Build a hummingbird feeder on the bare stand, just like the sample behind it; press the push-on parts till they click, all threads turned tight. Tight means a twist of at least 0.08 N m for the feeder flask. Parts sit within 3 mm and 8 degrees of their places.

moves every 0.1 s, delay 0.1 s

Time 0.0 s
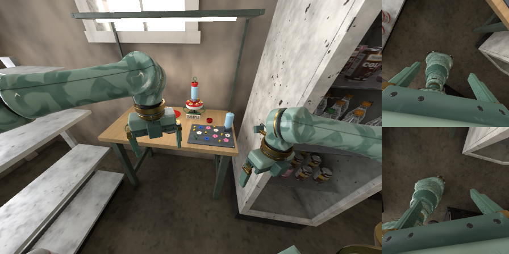C537 R556600308500600499595500531110e625553290 L477577318500600499595500531110e415527281 E482537

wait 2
L500500501501500499500
L501500504502501499500
L501499506504502498500e498499499
R500499499 L502499509506502497500e496495497
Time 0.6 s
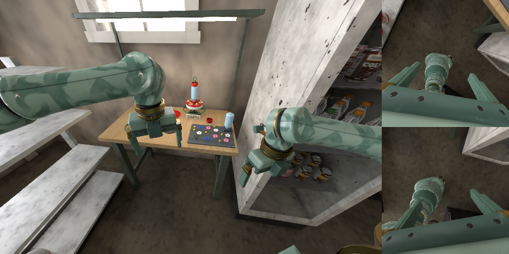C537 R556600308501600499595500531110e625553290 L477577319501600501595499530110e415527281 E482537

L501498512507503496500e495496497
L502497516509505495500e494498497
L502497519511506495500e493497496
L503495522514507495500e493497496
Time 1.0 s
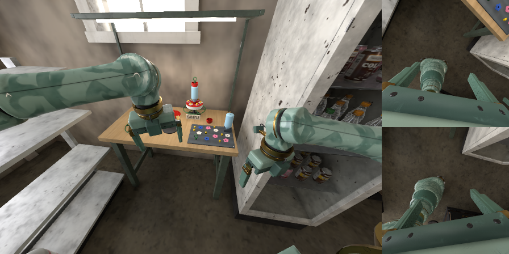C537 R556600308501600499595500531110e625553290 L478577325508599512597490524110e413526280 E482537

L503492526516509494500e491498495
L504488528519511494500e489498494
L503484530521512495500e489498494
L504479531524515496500e489496493
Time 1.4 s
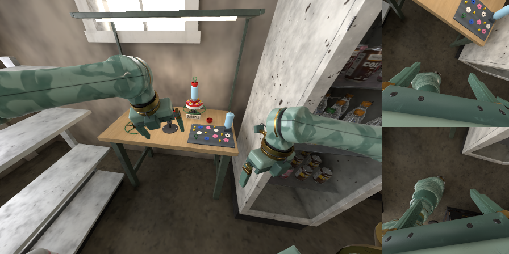C537 R556600308500600499595500531110e625553290 L479573336518592534597478506110e410525278 E482537

L505475532527517497500e488496492
L505470531530519499500e486495490
L505464527533521501500e487496491
L506460522535523503500e485496489
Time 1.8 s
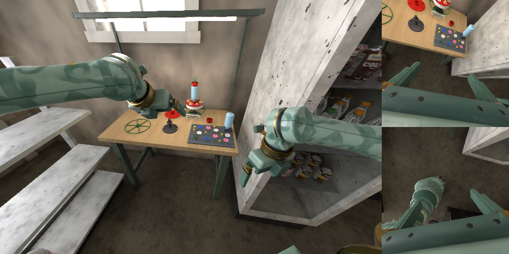C537 R556599308500600499595500531110e625553290 L481562350533573560594480473110e405523275 E482537

L508456516537526505500e484497488
L510453508540527508500e486497489
L511452498542528511500e485498488
L512453487544529513500e486498488
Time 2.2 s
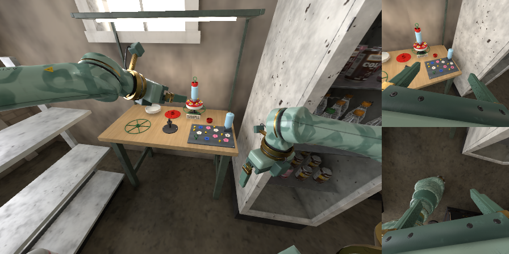C537 R556600308500600499595500531110e625553290 L485544356554539575577515437110e399521270 E482537

L512457477546529515500e485497486
L510461467548529517500
L507469457550530520500
L502478451551529522500
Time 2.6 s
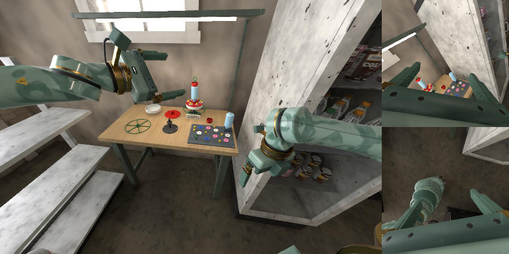C537 R556600308500600499595500531110e625553290 L489526345578508562538573443110e393519264 E482537

L497489447551528524500
L491500447550527526500
L484511450547526527500
L477520454545525528500
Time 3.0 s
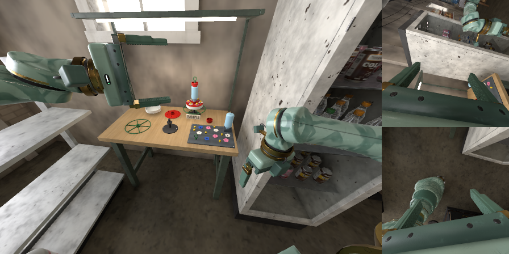C537 R556600308500600499595500531110e625553290 L488523326594505534497600495110e386519256 E482537

L470527460541524528500
L464533465538524529500
L458537470534523530500
L453538475530522530500
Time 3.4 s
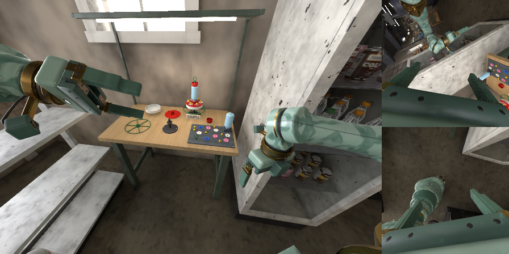C537 R556600308500600499595500531110e625553290 L474535307593536509467569564110e380518246 E482537

L449537479526522530500
L445534482522520530500
L442531484518519529500e492502481
L441527486514517528500e493502482
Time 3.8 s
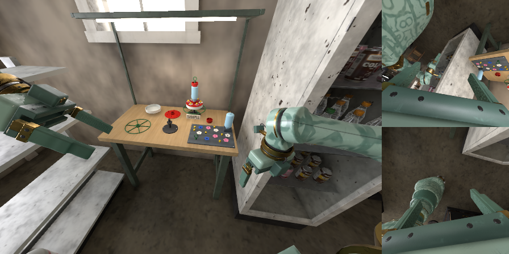C537 R556600308500600499595500531110e625553290 L452550299572569503471526592110e376517236 E482537

L441524488510515527500e494502484
L443519488508513526500e495502484
L446514488506511524500e495503485
L450510489504509522500e496502486
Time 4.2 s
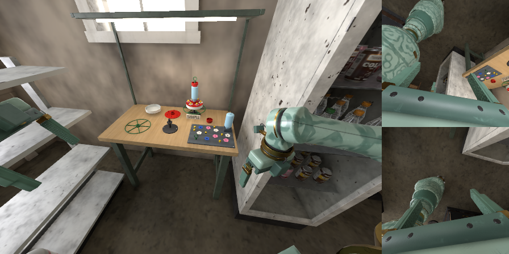C537 R556600308500600499595500531110e625553290 L428560293543590503486504599110e373519228 E482537

L453507489502507519500e497502488
L458505489500505517500e497503489
L463503490500504515500e498502490
L468502490500504513500e498502491
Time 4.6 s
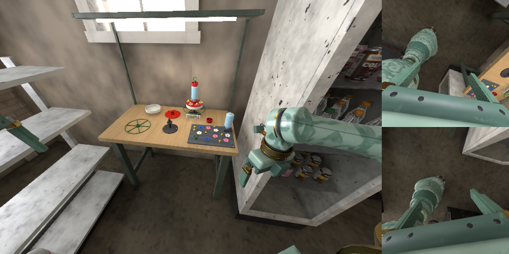C537 R556600308500600499595500531110e625553290 L409563288519598502495499600110e371521222 E482537

L473501490499503511500e498503492
L478499491499502510500e499501494
L482499493499501508500e499502495
L486499495499500505500
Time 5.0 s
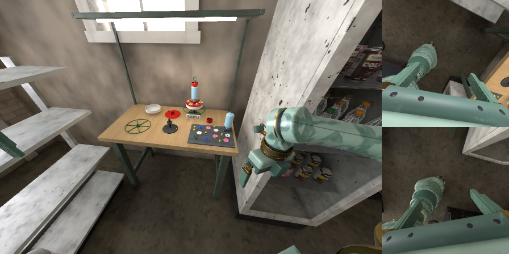C537 R556600308501600499595500531110e625553290 L399563284504600501500499600110e370522218 E482537

L491500497499500504500
L495500498
hold
hold
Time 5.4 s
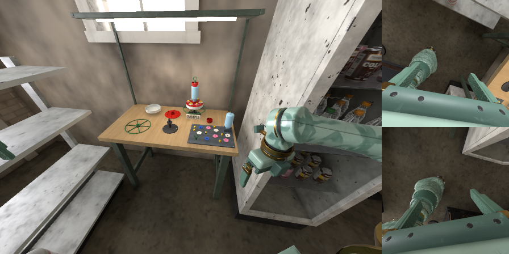C537 R556599308501600499595500531110e625553290 L395563283500600500500500600110e370523217 E482537

L500499500
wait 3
R500500500
R498500502501500501500
R496499504502499502500
R493499508503499503500
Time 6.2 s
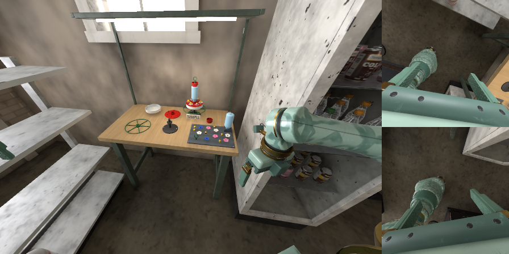C537 R555600309500600500595500532110e625553290 L395563283500600500500500600110e370522217 E482537

R490498511505499505500
R487497516507498507500e499496501
R484495520509497509500
R481493524510496510500
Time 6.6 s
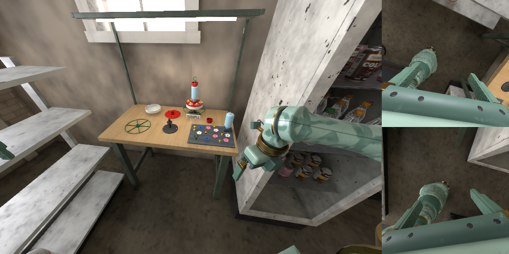C537 R552599313493600506594504534110e624554291 L395563283500600500500500600110e370522217 E482537

R478490527513494511500e498499502
R476486532516493512500e498497502
R474481536519491512500e498497503
R471476540523489513500e498498503
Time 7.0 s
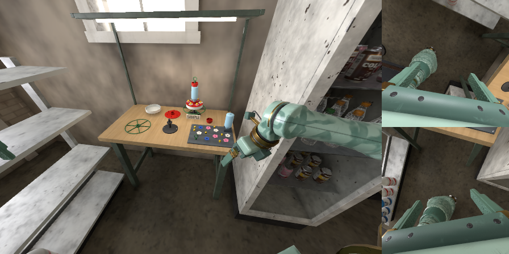C537 R541595327475594524589513544110e623553292 L395563283500600500500500600110e370523217 E482537

R470469542526487513500e498498503
R470461542530485512500e498497503
R469454541534484511500e499497503
R469446537537482509500e498497504
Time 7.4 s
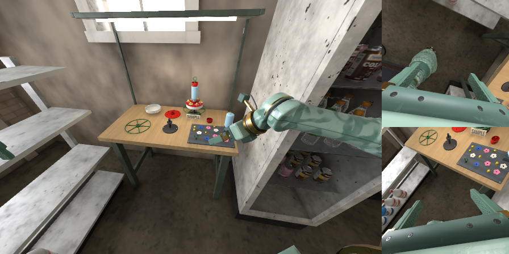C537 R530583342455576546578509562110e622552294 L395563283500600500500500600110e370522217 E482537

R470440531541480507500e498496503
R471435523545479505500e498496503
R472431514549479503500e497496504
R474431502551479500500e498497504
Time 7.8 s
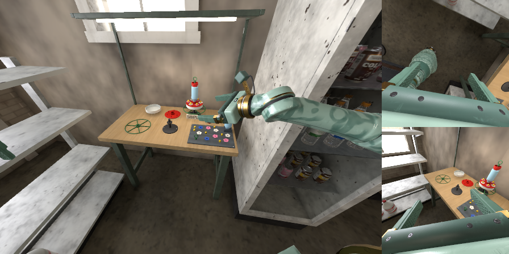C537 R515556356430532564555469577110e621551297 L395563283500600500500500600110e370522217 E482537

R475434490554478497500e498497504
R476442478556478495500e496496505
R478450467558479493500e496494505
R481463458559479491500
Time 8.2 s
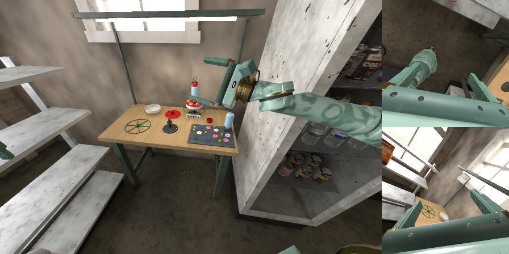C537 R505530351412491546532416544110e619549299 L395563283500600500500500600110e370522217 E482537

R482477452559478489500
R485492450559478487500
R489508449558477486500e494492507
R494522453556476484500e495488506
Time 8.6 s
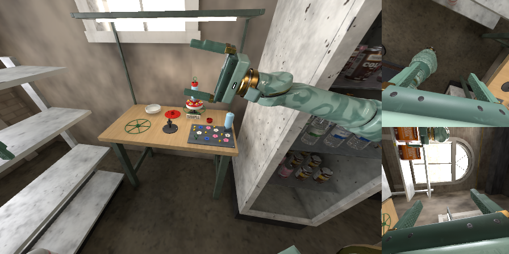C537 R498523332401484503514406470110e617546301 L395563283500600500500500600110e370522217 E482537

R500533459554476482500e493489507
R506542468550476481500e494487506
R513548479546476479500
R519547490542477478500
